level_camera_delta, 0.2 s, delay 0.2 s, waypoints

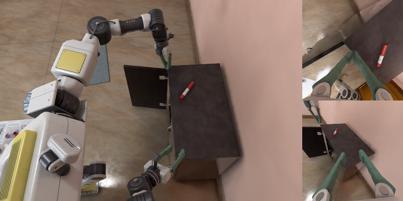R 70 981 289, 57 45 69, 82 -37 -44, 45. L 58 1122 848, 19 96 -22, 69 -29 -66, 0. Camera 1391, -3 88 48, 100 4 0

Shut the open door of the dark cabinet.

R500500500500500499500 L417522562484509485501
